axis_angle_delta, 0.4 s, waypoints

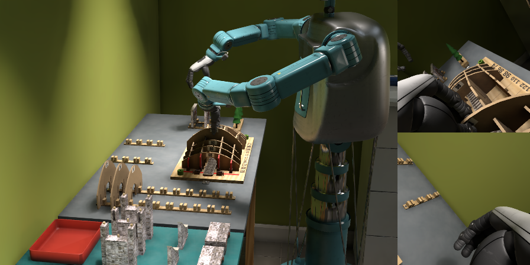R 501 -358 194, 0 0 -100, 100 1 0, 26, tips 15 27 124, 24 67 126, 7 67 126. L 452 1 119, -2 -7 -100, 19 98 -7, 0, tips 15 -40 125, 24 -55 125, 7 -55 126. Base. Camera 563 2150 817, -2 -95 -31, -100 3 0

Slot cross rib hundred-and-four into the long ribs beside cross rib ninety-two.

right gripper: 2.6; thumb: 0.0 0.0 0.0; index: 0.0 0.0 0.0; middle: 0.0 0.0 0.0
left position: 0.0 0.0 -1.3; thumb: 0.2 -1.1 -0.4; index: -0.1 0.6 -0.2; middle: -0.1 0.5 -0.3
base: 0.0 0.0 0.0
